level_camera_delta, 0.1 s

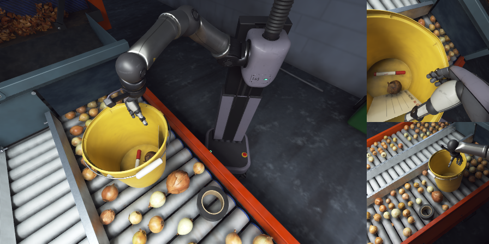R -161 438 355, 23 92 -31, -61 39 69, 76, tips 13 -5 105, 18 84 106, 3 84 106, -11 84 102. Camera 1620, -2 79 61, 100 3 0

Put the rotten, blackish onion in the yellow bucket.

R513446514500500500499t500500500i500500500m500500500r500500500
